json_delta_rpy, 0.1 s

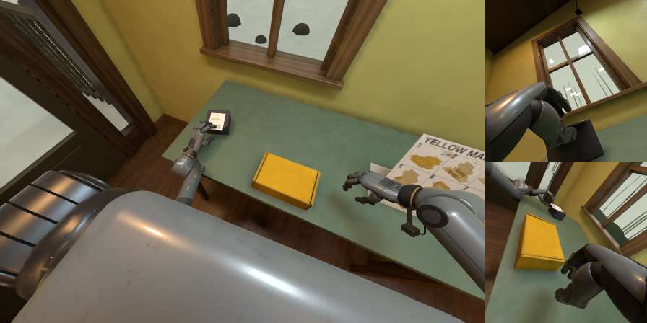R 418 -264 154, 6 7 -100, 62 78 9, 30, tips 17 23 124, 26 70 124, 6 69 124, -15 71 121. L 537 340 86, 89 -26 -36, -40 -13 -91, 30, tips 16 -24 123, 26 -70 125, 6 -71 124, -15 -70 121. Base. Head 21 60. Camera 112 25 686, 46 18 -87, 36 -93 0

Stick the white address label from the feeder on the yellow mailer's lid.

{"right": {"position": {"x": 0.0, "y": 0.2, "z": 0.4}}, "left": {"position": {"x": -0.8, "y": 0.5, "z": -0.4}}}
